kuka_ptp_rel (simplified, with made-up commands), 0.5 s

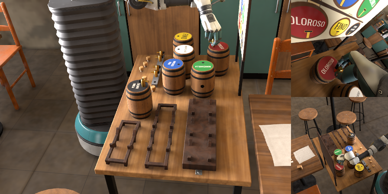R joints 50 11 40 -27 -77 70, 609 -441 177, -2 1 -100, 26 -96 -2, 9, tips 15 34 124, 23 59 124, 6 56 125, -10 43 56, -22 42 51. Torso joints 427. Base. Camera 235 -1785 918, 1 80 -60, 99 -8 -10

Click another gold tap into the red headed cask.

PTP_REL {A1 0.01, A2 -0.16, A3 -1.35, A4 -0.28, A5 1.14, A6 0.74}
GRIP(11.0)
SET_thumb({thumb_x -0.2, thumb_y -12.7, thumb_z 3.3})
SET_index({index_x 1.3, index_y 7.2, index_z 1.8})
SET_middle({middle_x 0.3, middle_y 8.1, middle_z 3.0})
